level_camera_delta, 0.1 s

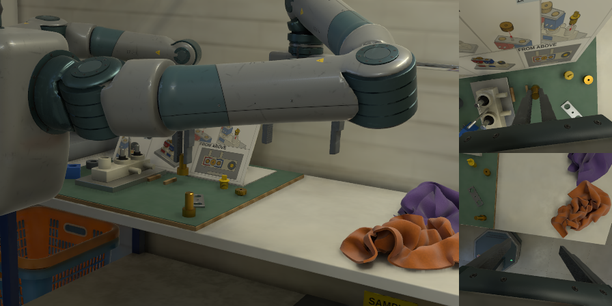R 143 275 1298, 0 100 0, 86 0 -51, 128. L -102 416 1716, 0 100 0, 86 0 -51, 18. Base. Camera 495, 1 23 97, 100 -4 0

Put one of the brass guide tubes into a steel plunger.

R500500500500500500500 L459458523500500500482
